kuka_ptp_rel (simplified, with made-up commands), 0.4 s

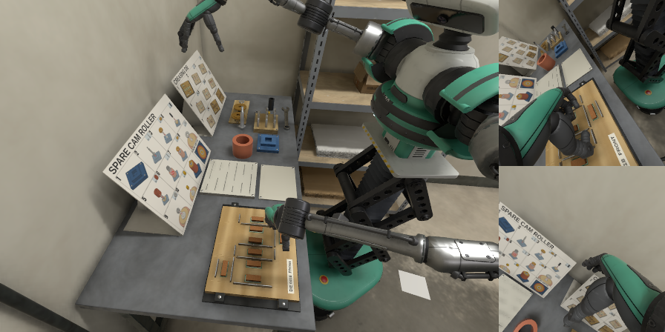R joints 106 24 -77 55 -107 82 -150, 655 -160 432, -3 1 -100, 100 0 -3, 96, tips 15 -12 123, 21 106 124, 4 106 125, -13 107 122, -28 104 102. L joints 76 73 -94 100 113 -59 -75, 399 285 84, 1 10 -100, 0 100 10, 30, tips 16 -15 107, 16 -78 107, 6 -43 74, -10 -40 66, -22 -40 59. Torso joints 363. Base. Camera 506 624 657, -1 -73 -68, -100 -1 3

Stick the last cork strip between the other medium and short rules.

R: PTP_REL {A1 0.04, A2 0.12, A3 0.03, A4 0.17, A5 0.02, A6 0.06, A7 0.04}
L: PTP_REL {A1 6.34, A2 3.34, A3 -3.24, A4 4.57, A5 -3.49, A6 6.08, A7 17.30}
L: GRIP(30.9)
